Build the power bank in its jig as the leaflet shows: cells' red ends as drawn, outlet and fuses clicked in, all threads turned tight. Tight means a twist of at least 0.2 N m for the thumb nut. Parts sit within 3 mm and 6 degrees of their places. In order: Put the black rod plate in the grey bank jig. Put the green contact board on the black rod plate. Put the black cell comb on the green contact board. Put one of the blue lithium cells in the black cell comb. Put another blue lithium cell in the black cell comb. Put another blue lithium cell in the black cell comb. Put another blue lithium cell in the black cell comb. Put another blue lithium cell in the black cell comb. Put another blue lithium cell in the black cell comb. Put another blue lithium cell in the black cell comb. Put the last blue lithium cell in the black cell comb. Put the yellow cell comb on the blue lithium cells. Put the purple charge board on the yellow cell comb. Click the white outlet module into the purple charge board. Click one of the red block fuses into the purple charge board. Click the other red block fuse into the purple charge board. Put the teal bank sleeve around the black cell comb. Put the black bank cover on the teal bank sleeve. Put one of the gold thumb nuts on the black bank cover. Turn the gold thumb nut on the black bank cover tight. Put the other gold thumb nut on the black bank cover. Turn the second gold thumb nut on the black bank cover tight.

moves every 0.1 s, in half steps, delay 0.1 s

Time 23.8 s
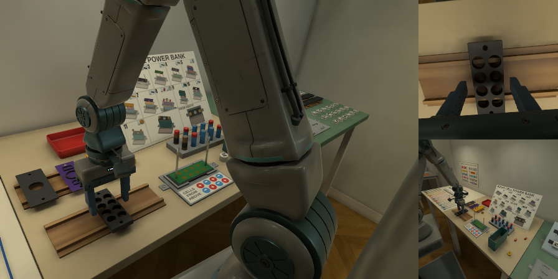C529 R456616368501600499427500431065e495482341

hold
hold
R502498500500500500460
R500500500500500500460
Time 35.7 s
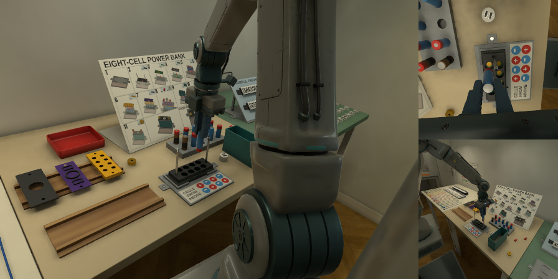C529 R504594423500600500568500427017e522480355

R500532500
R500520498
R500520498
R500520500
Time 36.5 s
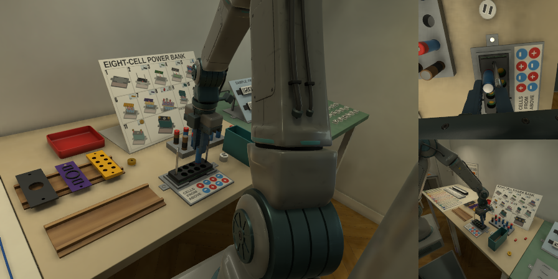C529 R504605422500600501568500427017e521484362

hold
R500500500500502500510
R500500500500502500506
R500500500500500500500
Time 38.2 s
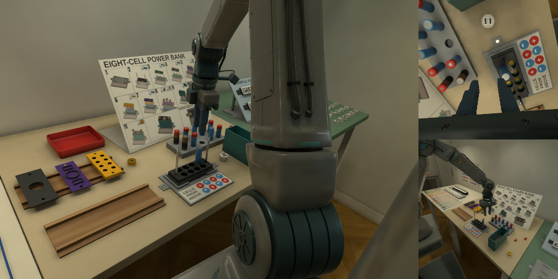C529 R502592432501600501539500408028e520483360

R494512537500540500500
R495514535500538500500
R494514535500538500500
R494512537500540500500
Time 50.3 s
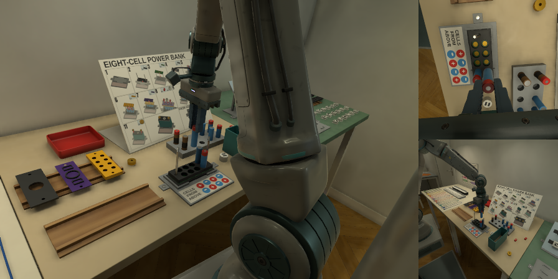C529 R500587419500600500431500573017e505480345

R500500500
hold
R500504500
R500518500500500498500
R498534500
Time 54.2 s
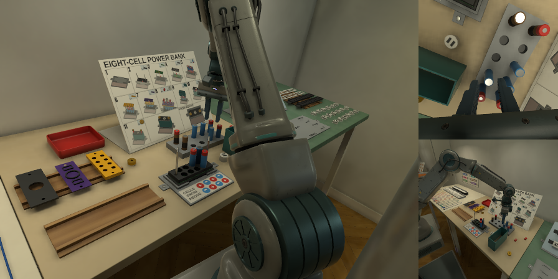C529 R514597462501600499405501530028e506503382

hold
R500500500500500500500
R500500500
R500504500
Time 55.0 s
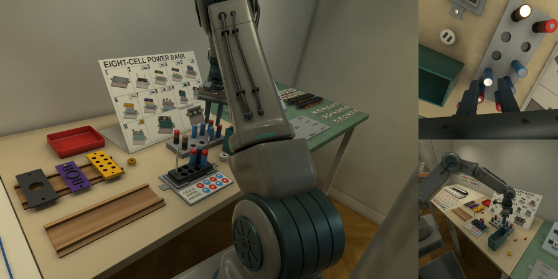C529 R514602463501600499404501529028e506505384

R500526500
hold
hold
hold
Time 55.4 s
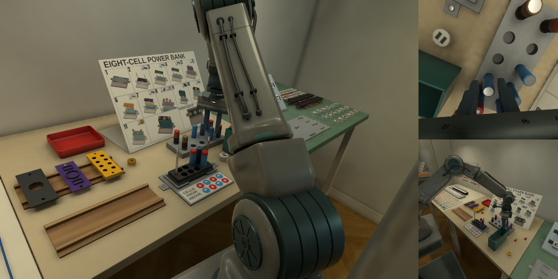C529 R514608463501600499404501529028e505507386

R500500500500500500472
hold
hold
hold
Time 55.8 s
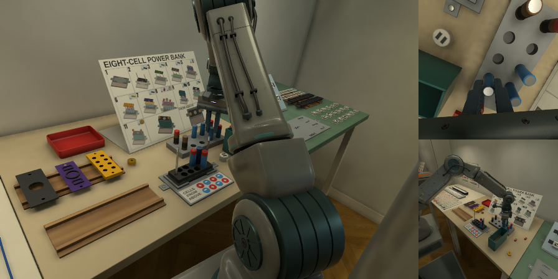C529 R514608463501600499404501529017e506507386

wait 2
R500476500
R498448498
R493420487500498500500
R485412469500496500500e495454452
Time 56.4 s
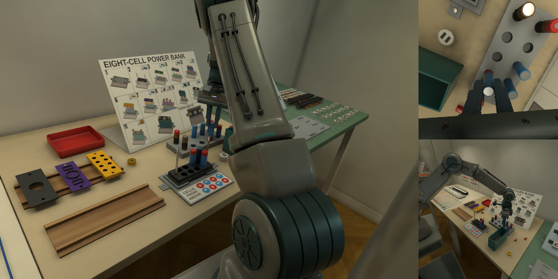C529 R514602462501600499404501529017e506505384

R470430441500492500500
R455460414500486500500
R449480399498484500500
R451486394498484500500
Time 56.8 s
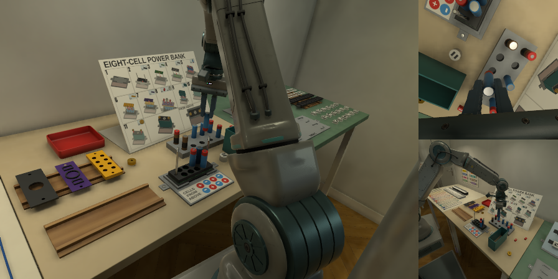C529 R507589449500600500402500522017e505494372

R463486393498484500500
R481486389500484500500
R505488391500484500500
R522490397498486500500
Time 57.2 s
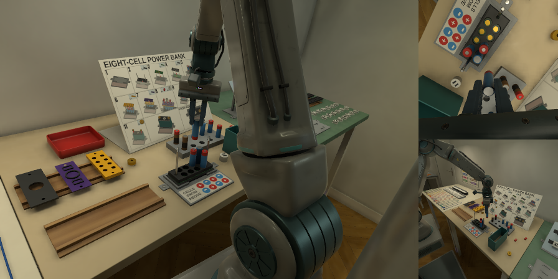C529 R500587427500600500401500510017e507483354

R523502425498490500500
R516512456498494500500
R506512481
hold
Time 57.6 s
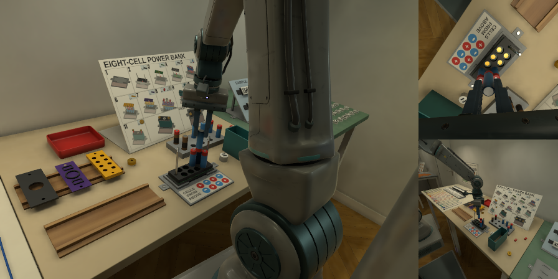C529 R504588413500600499400500504017e514477343

hold
hold
R500518502502500498500
R500536502502500496500
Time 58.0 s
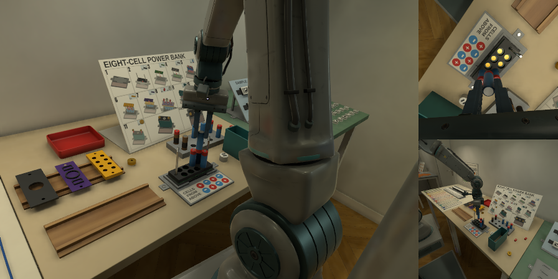C529 R504588413500600499400500504017e514477343

R500552500
R500556500502500500500
R502546500
R500530500
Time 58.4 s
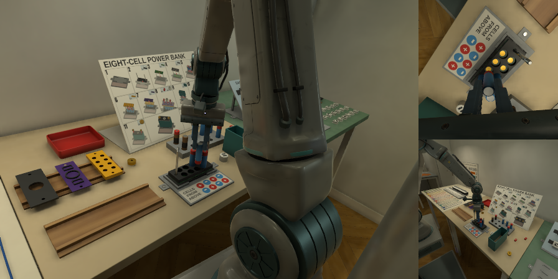C529 R504598413502600500400502504017e510479347

R500520500
R500518500
R500520500
R500520500
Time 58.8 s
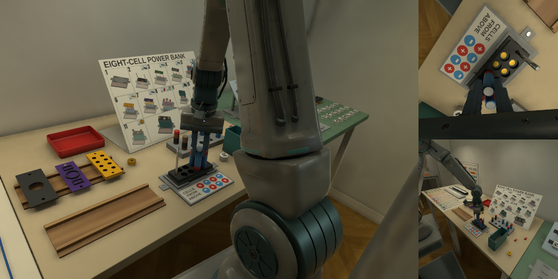C529 R504603413502600501400502504017e508481351

R500512500
hold
hold
R500500500500500500510
R500500500500500500506
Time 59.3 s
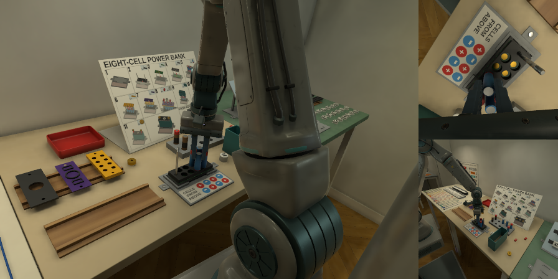C529 R504605413502600501400502504017e507482352

hold
hold
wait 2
R500476500
R500454500
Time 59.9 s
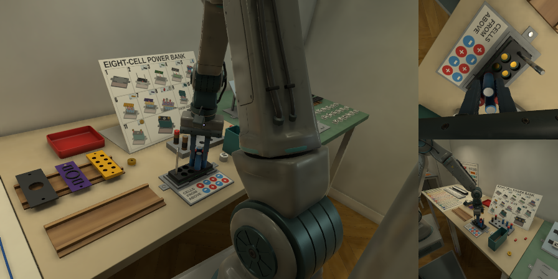C529 R504605413502600501400502504023e507482352

R503438506
R506438516
R513444545500502500500
R522454574500504500505
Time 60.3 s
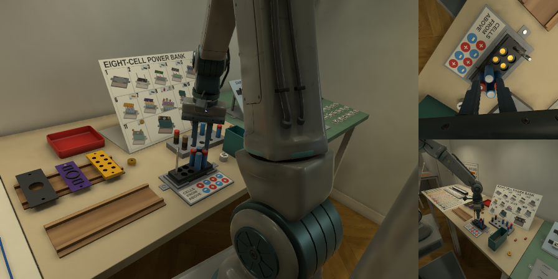C529 R505594414501600501400501504023e511479347

R528468598498504500500
R531482605498504500500
R531502605500504500500
R531520605500504500500e483554588
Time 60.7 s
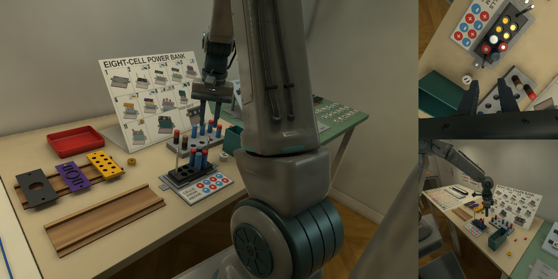C529 R510587432501600500400501506028e510483356

R531532605500504500500e487562592
R531536603500504500500e497568589
R530536599e507570584
R528534594502504502500
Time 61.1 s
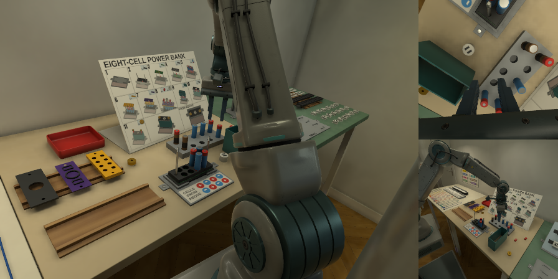C529 R516592454501600499400502509028e508496375

R520528576
R516520555
R507508527500502500500
R503502510
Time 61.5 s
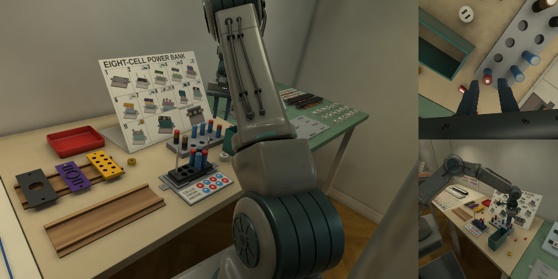C529 R521598470501600499401501511028e510508388

hold
R500500500502500500500
hold
hold
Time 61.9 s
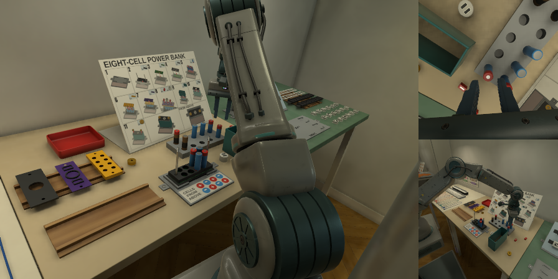C529 R521598471501600499401501512028e511509389

R500520498
R500542498
R500552500
R500542502
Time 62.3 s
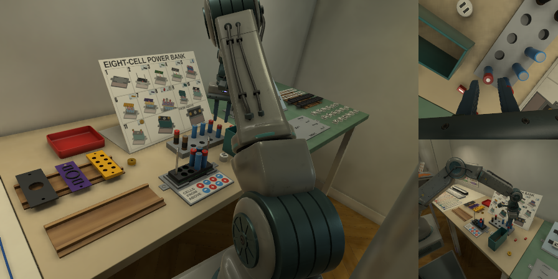C529 R521602471501600499401501512028e510511390

R502526500
hold
hold
hold
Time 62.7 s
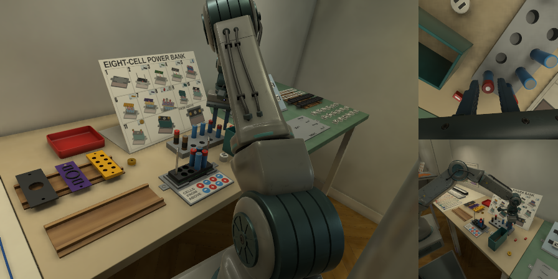C529 R521609471501600499401501512028e510513392

R500500500500500500472
hold
hold
hold
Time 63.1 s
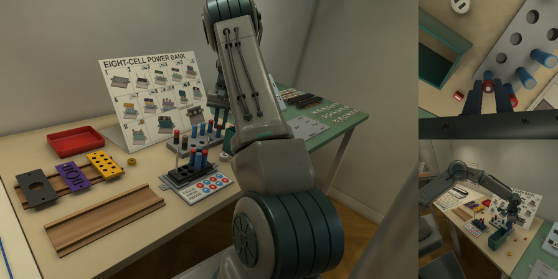C529 R521608471501600499401501512017e510513392

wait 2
R500478500
R498458496
R492450483
R482456464
R468462439
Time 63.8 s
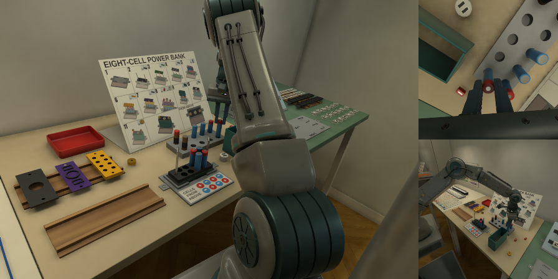C529 R521602469501600499401501512017e510509389

R459468418
R454472408
R454472408
R456472408
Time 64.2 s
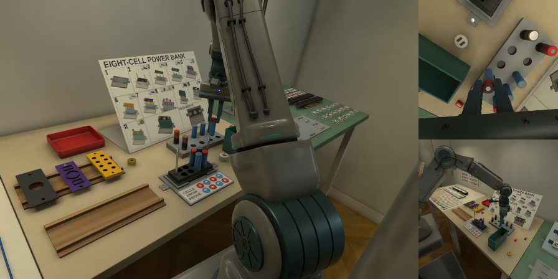C529 R513595455501600500401501512017e507497376

R456470406
R454470406
R454472406
R454472408
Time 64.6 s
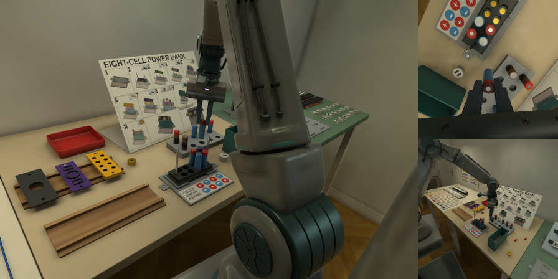C529 R504589435501600500401501512017e506486359

R454472408
R457478412
R462490421
R477512452
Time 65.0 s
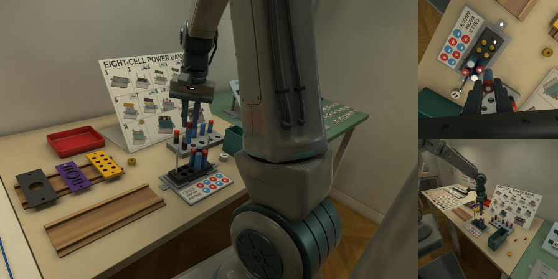C529 R494584417501600500401501512017e510478344

R490530481
R498526498
hold
hold
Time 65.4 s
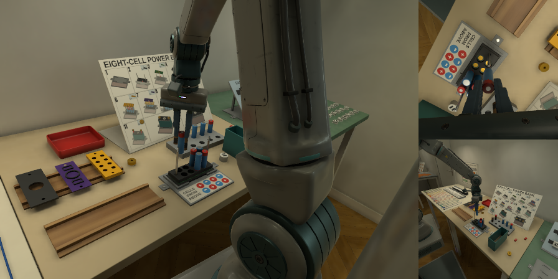C529 R491588410501600499401501512017e510477341

R500516502e486504505
R500536502
R500552502
R500558500
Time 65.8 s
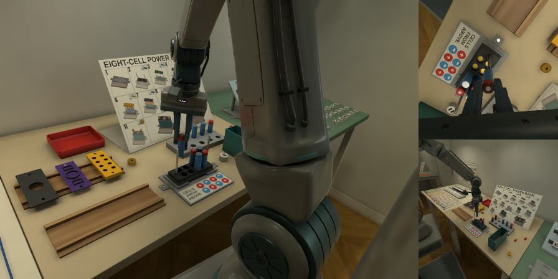C529 R491591410501600499401501512017e507478343

R500548500
R500532500
R500520500
R500518500
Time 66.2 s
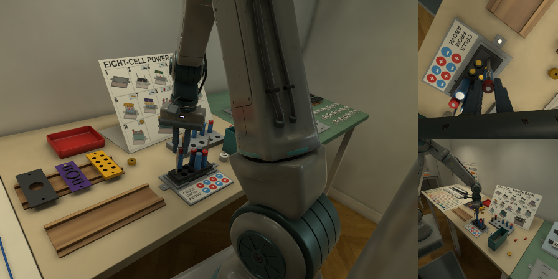C529 R491601411501600499401501512017e503481348

R500520500
R500520500
R502512500
hold
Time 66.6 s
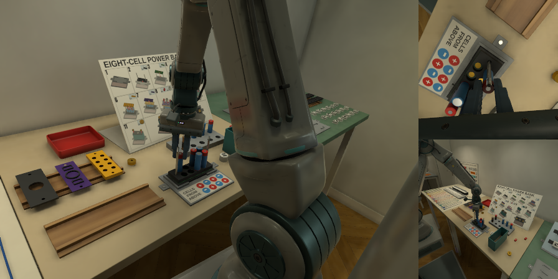C529 R491605410501600499401501512017e502483350

hold
hold
R500502500500500500510
R500502500500500500506
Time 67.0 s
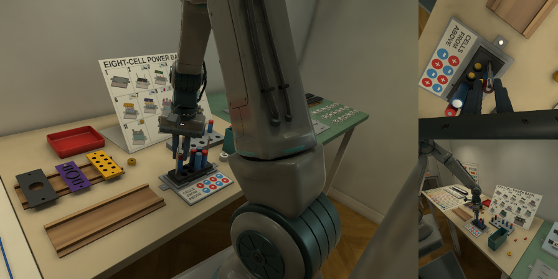C529 R491605410501600500401501512017e502483350

hold
hold
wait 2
R500478500
R500458504
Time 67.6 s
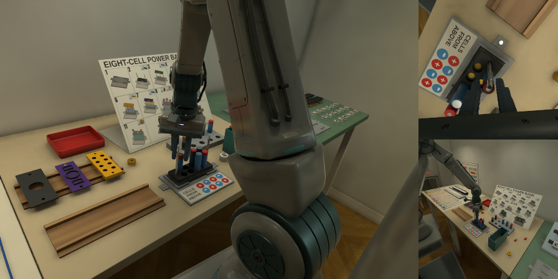C529 R491606410501600499401501512023e502483351

R505458526500498500500
R507474554500496500500
R511490583500492500500
R514496599500490500505
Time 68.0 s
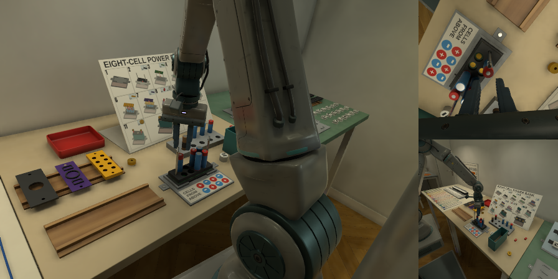C529 R492598416501600500401501511023e503482350

R515500607500490500500
R515502609500490500500
R513502607500490500500
R515500607500490500500
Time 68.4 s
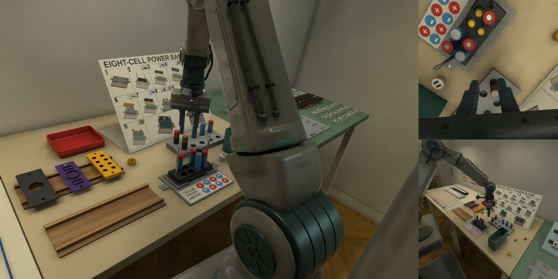C529 R495598437501600499400501503028e501490364

R515500603502492500500
R514500595502492500500
R510502575502492500500
R508502556
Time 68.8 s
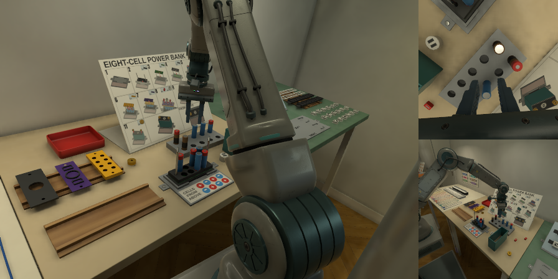C529 R498598458501600499400501497028e501502379

R503500528
R501498510
hold
hold
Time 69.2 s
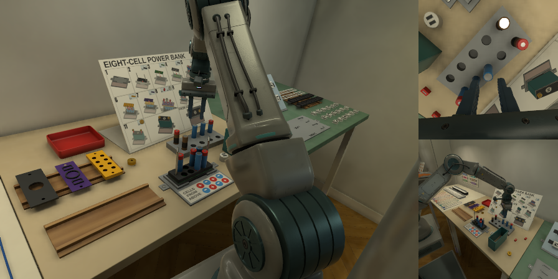C529 R499598465501600499400501495028e502506384

R500522500
R500542500
R500552500
R502544500
